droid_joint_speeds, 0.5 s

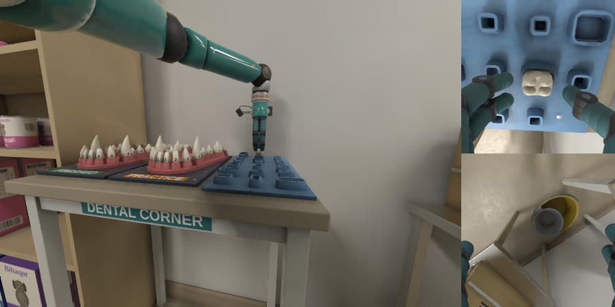R joints 142 58 -79 102 121 -98 -13, 433 -72 196, 0 0 -100, 0 100 0, 126, tips 0 -75 146, 12 74 147, -12 74 147. L joints 125 74 -102 66 -68 83 49, 614 388 38, 0 -1 -100, 83 56 -1, 49, tips 0 33 146, 12 -32 147, -12 -33 147. Torso joints 377. Base. Head 46 8. Camera 159 66 88, 69 71 -14, 72 -70 0

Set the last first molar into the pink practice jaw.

[0.00, 0.00, 0.00, 0.00, 0.00, 0.00, 0.00, 0.00, 0.000, 0.000, 0.000, 0.000, 0.000, 0.000, 0.000, 0.000, 0.000, -0.06, -0.01, 0.00, 0.02, -0.01, -0.07, 0.01, 0.87, 0.000, -0.018, 0.000, 0.000, 0.018, 0.000, 0.000, 0.017, 0.000, 0.000, 0.000, 0.000, 0.000, 0.00, 0.00]
